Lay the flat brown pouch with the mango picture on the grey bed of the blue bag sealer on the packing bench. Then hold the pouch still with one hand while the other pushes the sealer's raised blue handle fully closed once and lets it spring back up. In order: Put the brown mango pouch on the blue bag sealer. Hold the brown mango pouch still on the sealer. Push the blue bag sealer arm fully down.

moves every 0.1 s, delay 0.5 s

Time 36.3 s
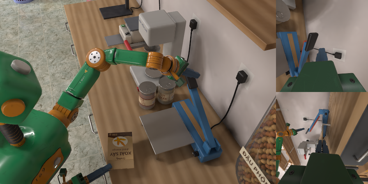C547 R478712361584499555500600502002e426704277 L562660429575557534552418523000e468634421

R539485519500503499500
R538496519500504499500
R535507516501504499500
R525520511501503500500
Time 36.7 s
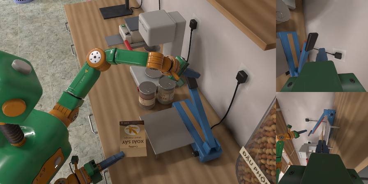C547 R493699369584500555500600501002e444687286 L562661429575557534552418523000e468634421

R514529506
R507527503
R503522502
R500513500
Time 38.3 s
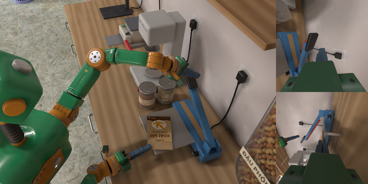C547 R515711381587499548500600501002e446691307 L562661429575557533552418523000e468634421

hold
hold
hold
hold
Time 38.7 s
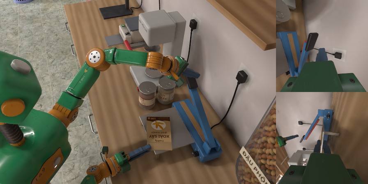C547 R515713381587500549500600500019e446692307 L562661429575557533552418523000e468634421

hold
R499497499500500500481
R499496499
hold
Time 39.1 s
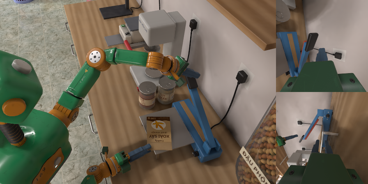C547 R515713381587500549500600500019e446692307 L562661429575557534552418523000e468634421

hold
R499500500500500500500
L498501501
L496508506501500500500
L493516511501501501500
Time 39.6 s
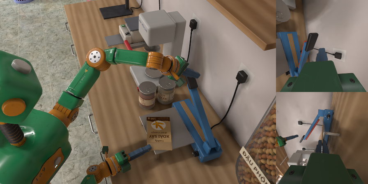C547 R515712381587500549500600500002e446692307 L562660429575557534552418523000e468634421

L491524515
L491529518
L492533518
L492535517
L492536516
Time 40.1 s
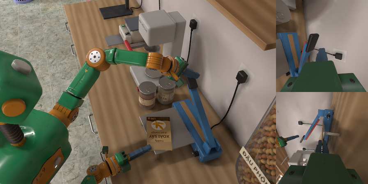C547 R515712381587500549500600501002e446692307 L561662430575557534552418523000e467635422

L493536513
L493537511500499501500
L494537509
L495531506
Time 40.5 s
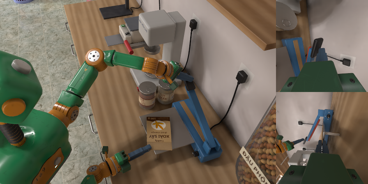C547 R515712381587500549500600501002e446692307 L558677438575557533553418522000e463645432

L496525504
L497519502
L497515501
L497511501
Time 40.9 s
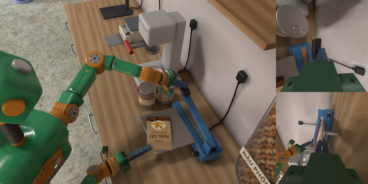C547 R515712381587500549500600501002e446692307 L557691443575557533553418521000e461650435

hold
hold
hold
hold
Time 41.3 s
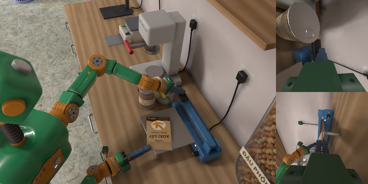C547 R515712381587500549500600500002e446692307 L556702445576556533552417521000e462655436

R501501501
R502501502
hold
hold
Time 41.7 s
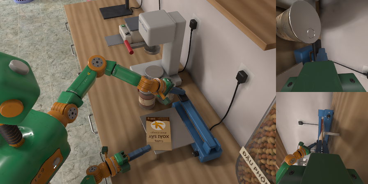C547 R515712381587500549500600501002e446692307 L556702445576555533551417521000e462655436

L498498499
L498486497
L500469494
L501455489500500500500
L503451486
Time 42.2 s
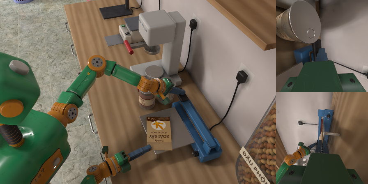C547 R515712381587500549500600501002e446692308 L556702445576555533551417521000e462655436

L505452483
L506453480e508476484
L505455476500501499510
L500458473
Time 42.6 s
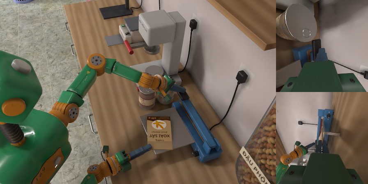C547 R516712381587500549500600501002e446692307 L556696444575558533553418522000e462652435

L492464473500501499534
L475475478
R499501500499500500519 L461487483500501500536
L456493486
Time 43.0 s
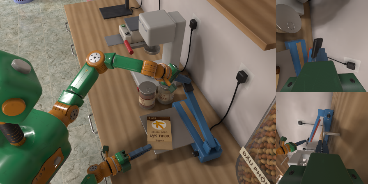C547 R515712381587500549500600501002e446692307 L558673437574558534553419522000e465641428

L459495487500500501519
R499500499 L467497489
R497499498 L476498492
R488499494 L486499496
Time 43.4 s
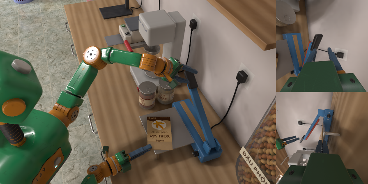C547 R516712381587500549500600501002e446692307 L552660427575557534553418522050e459636428

R478499488500500500517
R469495484
R464490481501500500529
R464484481e498494477
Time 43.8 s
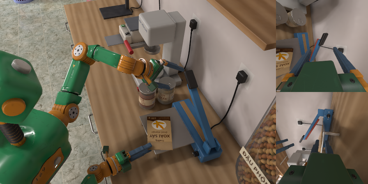C547 R515712381587500549500600500021e446692307 L537658421576557533552418521080e451636431

R468481483500501499521e502487483
R475484487e503487490
R483489492e503490495
R491494496501500499500e502494499
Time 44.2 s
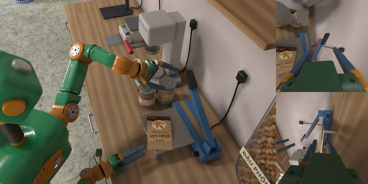C547 R505711375587501549499600500048e445692296 L535658421575557533553418522080e451636431

Re501498500
hold
hold
hold
